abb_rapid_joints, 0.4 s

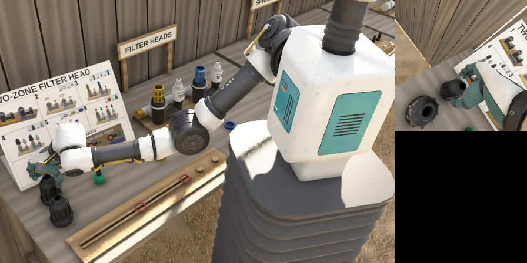R joints 36 -2 50 -27 -58 46, 629 -271 86, 0 0 -100, 80 -60 0, 64, tips 15 8 124, 24 87 125, 6 87 125, -10 40 66, -21 39 60. Torso joints 460. Base. Camera 436 603 987, -22 -73 -65, -97 23 6
MoveAbsJ [36.5,-1.9,49.9,-27.4,-58.3,46.3], vmax, fine, tool0;
g_MoveTo 64.0;
Set_thumb [15.1,8.0,124.2];
Set_index [23.8,86.7,125.5];
Set_middle [6.5,87.3,125.1];
Set_ring [-9.9,40.2,66.4];
Set_little [-21.0,38.8,59.6];
Set_torso [460.2];
Set_base [0.0,0.0,0.0];

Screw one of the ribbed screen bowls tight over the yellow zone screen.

MoveAbsJ [37.0,-1.8,45.5,-28.5,-54.7,48.5], vmax, fine, tool0;
g_MoveTo 65.9;
Set_thumb [15.1,6.2,124.2];
Set_index [24.0,86.8,125.2];
Set_middle [6.5,88.1,125.1];
Set_ring [-10.0,40.2,66.7];
Set_little [-21.5,38.9,59.7];
Set_base [-0.1,-0.1,0.0];
